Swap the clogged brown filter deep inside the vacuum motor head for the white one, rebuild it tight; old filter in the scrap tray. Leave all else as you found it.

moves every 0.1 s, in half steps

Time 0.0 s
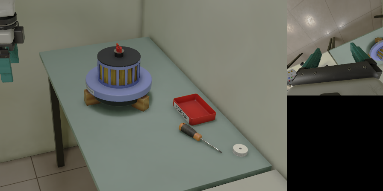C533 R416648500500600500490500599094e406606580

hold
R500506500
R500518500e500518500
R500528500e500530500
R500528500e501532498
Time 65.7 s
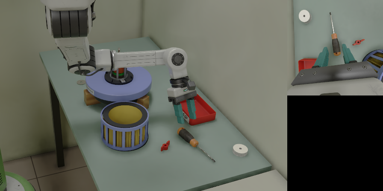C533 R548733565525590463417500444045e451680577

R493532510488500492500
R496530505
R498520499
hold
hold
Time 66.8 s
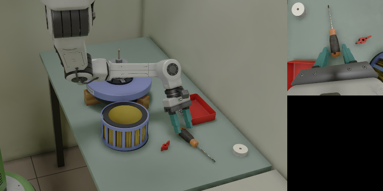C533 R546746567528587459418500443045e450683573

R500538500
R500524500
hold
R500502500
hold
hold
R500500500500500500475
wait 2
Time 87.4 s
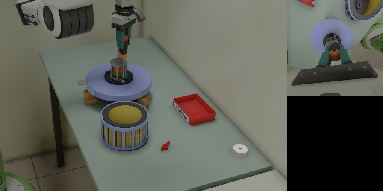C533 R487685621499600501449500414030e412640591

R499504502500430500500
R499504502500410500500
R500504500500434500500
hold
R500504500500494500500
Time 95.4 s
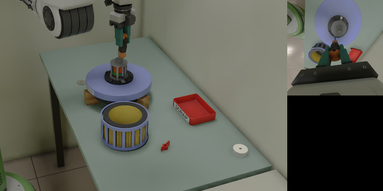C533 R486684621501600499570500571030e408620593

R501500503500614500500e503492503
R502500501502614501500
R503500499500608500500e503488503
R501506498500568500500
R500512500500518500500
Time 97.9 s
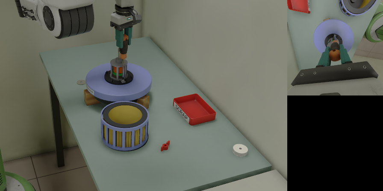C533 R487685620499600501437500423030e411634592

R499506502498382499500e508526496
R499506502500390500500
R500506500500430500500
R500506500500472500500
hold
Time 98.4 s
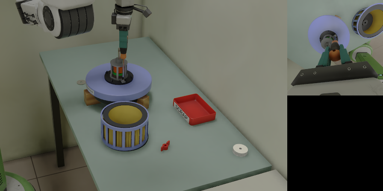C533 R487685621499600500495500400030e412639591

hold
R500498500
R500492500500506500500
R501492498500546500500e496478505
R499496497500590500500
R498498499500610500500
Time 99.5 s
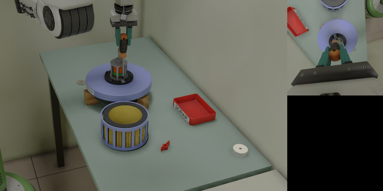C533 R487684620500600501401500489030e409630592

R498500499500614500500
R497500501500614500500
R497500501500616500500e496484501
R499498502500616500500
R499498502500616500500e497478503
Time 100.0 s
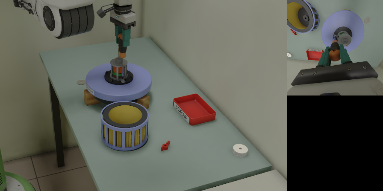C533 R486684621501600501442500582030e408626592

R499500502500616500500
R499500502500614500500
R499498502500614500500e501486503
R500500500501616498500
R502500501501616498500
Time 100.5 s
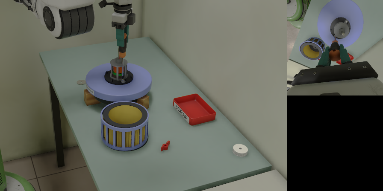C533 R486684621501600499544500590030e408622593

R502500501500616500500e501488503
R501498503500616500500
R501498503500616500500e503486503
R502502501500608500500
R503506499502568501500
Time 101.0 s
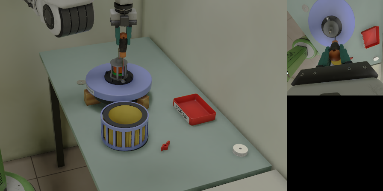C533 R487684621500600498600500506030e410619594

R501512498500516500500
R498508499500456500500e498504499
R496504501500410500500e493508496
R498506499500388500500
R498506499499382502500e497512497
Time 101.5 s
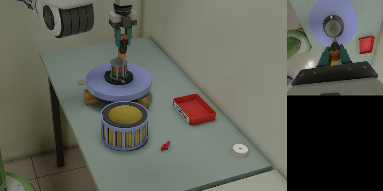C533 R487685621501600499588500548030e409622593

R498506499500382500500
R497506497500382500500e497512497
R499506497500382500500
R499506497500382500500
R499506497500382500500e499518496
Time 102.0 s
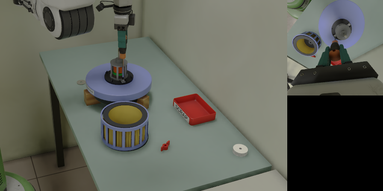C533 R486685621501600501500499600030e408625593

R499506497498382499500
R501506498498382499500e504514499
R501506498498384499500
R501506498500384500500
R501506498500382500500
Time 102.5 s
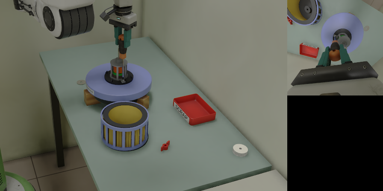C533 R487685620501600502413500548030e408629592

R502506501498382499500e505522497
R502506501498382499500
R502506501500382500500e507522498
R500506500500382500500
R500506500500382500500e508526496
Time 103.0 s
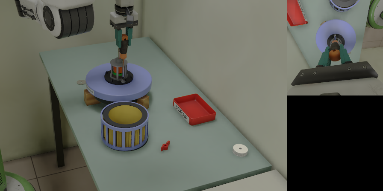C533 R487685621499600501416500446030e410634592

R500506500500382500500
R499506502500382500500e508526496
R499506502500390500500
R500506500500430500500
R500506500500472500500
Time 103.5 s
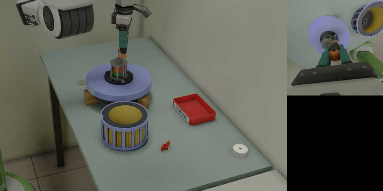C533 R487685621499600500493500400030e412640591

hold
hold
R500498500
R500492500500508500500
R500492500500548500500
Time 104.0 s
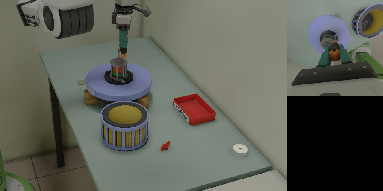C533 R487684621499600500493500400030e412640591

R501494498500590500500e492470506
R499498497500610500500
R496500499500614500500
R498500499500614500500e489478501
R501498498500614500500
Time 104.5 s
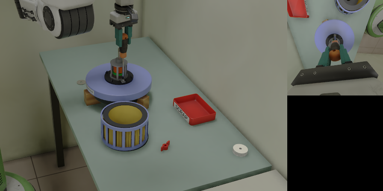C533 R487684621500600501414500448030e410634592

R498498499500616500500e491476501
R498500499500616500500
R497500501500616500500e493478502
R498500499500616500500
R497498501500614500500e494482500
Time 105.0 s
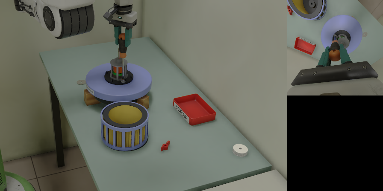C533 R487684620501600501414500551030e408628592

R497498501500614500500
R499500502500616500500e499480504
R499500502500616500500
R499498502502616501500
R500498500501616498500e501484503
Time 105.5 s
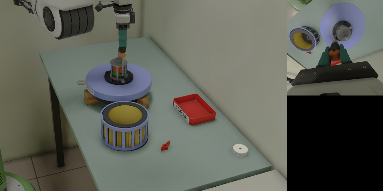C533 R486683621501600500503500600030e408624593

R500500500500616500500
R501500503500614500500
R502500501500614500500e503490503
R502500501500616500500
R501500503501616498500e503486503
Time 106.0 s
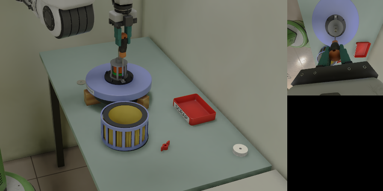C533 R487684621500600499589500545030e409621594

R502500501501608498500
R500504500500568500500
R500512500500518500500
R500510500500456500500
R498504499500410500500e497510497
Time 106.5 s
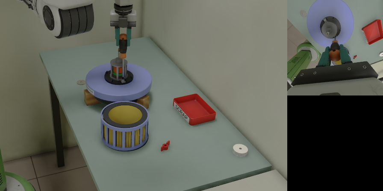C533 R487685621501600499600500509030e409621594

R498504499500388500500
R496504499500382500500e497510497
R499504497500382500500
R499504497500382500500
R499504497498382499500e499518496
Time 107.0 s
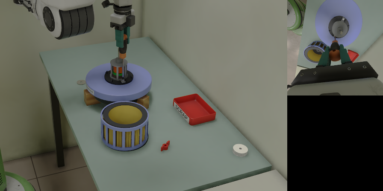C533 R486685621501600500542499591030e408624593

R499504497498382499500
R499504497498382499500e503512499
R501504498500382500500
R501504498498382499500
R501504498498382499500
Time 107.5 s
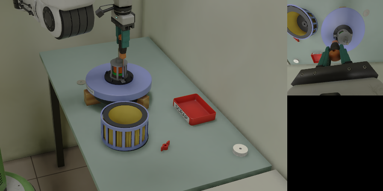C533 R486685621501600501440500580030e408628592

R501504498498382499500e505520497
R503504499500384500500
R503506499500384500500
R503506499498382499500e507522498
R500506500498382499500
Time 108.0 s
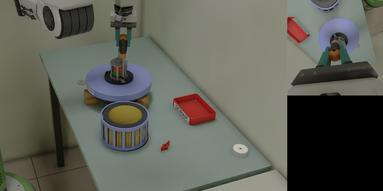C533 R487685621500600502401500486030e410633592

R502506501500382500500
R502506501500382500500e509528497
R502506501500382500500
R500506500501382498500
R500506500500390500500e506528494
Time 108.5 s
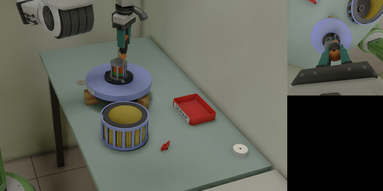C533 R487685621498600501465500406030e412640591

R499506502500430500500
R500506500500472500500
hold
hold
R500498500e497492501
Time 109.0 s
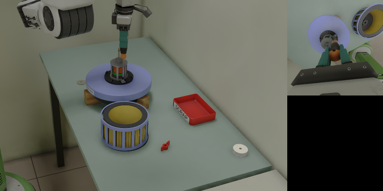C533 R487685621498600500495500400030e413642591

R500490500500502500500e494478505
R500484500500518500500e491464508
R500482500500540500500e493464508
R503480499500568500500e496470507
R506478502500592500500e500470508
